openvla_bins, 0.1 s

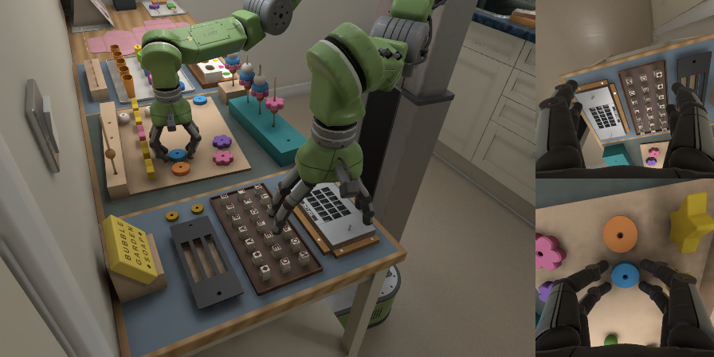R -227 -68 938, -3 77 63, -97 14 -21, 43, tips 18 -29 147, 18 29 147, -18 29 147, -18 -29 147. L 86 59 607, -2 77 64, -99 8 -13, 126, tips 18 74 147, 18 -74 147, -18 -74 147, -18 74 147. Base. Camera 576, 2 -77 -64

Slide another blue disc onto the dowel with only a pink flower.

128 128 128 128 128 128 86 128 128 128 128 128 128 128 128 128 128 128 128 128 128 128 128 128 128 255 128 128 128 128 128 128 128 128 128 128 128 128 128 128 128
